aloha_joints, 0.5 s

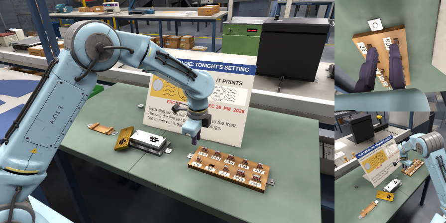R joints 19 38 -10 90 -10 61 43, 565 -237 72, -1 0 -100, 100 0 -1, 19. Torso joints 506. Base. Camera -10 -473 542, 74 45 -51, 49 -87 -6
[0.328, 0.669, -0.168, 1.571, -0.166, 1.072, 0.746, 0.26, 0.506, 0.000, 0.000, 0.000]

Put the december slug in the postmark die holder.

[0.440, 0.785, -0.170, 1.377, -0.185, 1.165, 0.620, 0.26, 0.506, 0.000, 0.000, 0.000]
